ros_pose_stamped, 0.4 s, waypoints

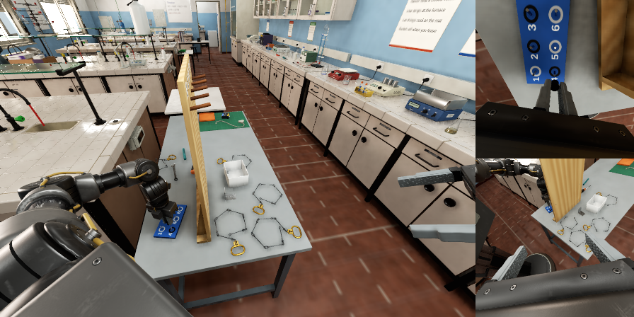R 467 -104 527, -8 80 -59, 99 10 1, 110. L 349 550 88, 0 0 -100, 28 -96 0, 15. Base. Camera 123 47 790, 67 42 -61, 54 -84 0
right_pose: {position: {x: 0.4665, y: -0.1042, z: 0.5272}, orientation: {x: -0.597, y: -0.663, z: -0.305, w: 0.333}}
right_gripper: {position: 0.1100}
left_pose: {position: {x: 0.3485, y: 0.5504, z: 0.0881}, orientation: {x: 0.990, y: 0.141, z: 0.001, w: 0.000}}
left_gripper: {position: 0.0150}
base: {forward: 0.0000, left: 0.0000, turn_left: 0.000}

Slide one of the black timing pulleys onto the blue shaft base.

right_pose: {position: {x: 0.4666, y: -0.1045, z: 0.5272}, orientation: {x: -0.597, y: -0.663, z: -0.305, w: 0.333}}
left_pose: {position: {x: 0.3513, y: 0.5514, z: 0.0673}, orientation: {x: 0.990, y: 0.141, z: 0.001, w: 0.000}}
left_gripper: {position: 0.0004}
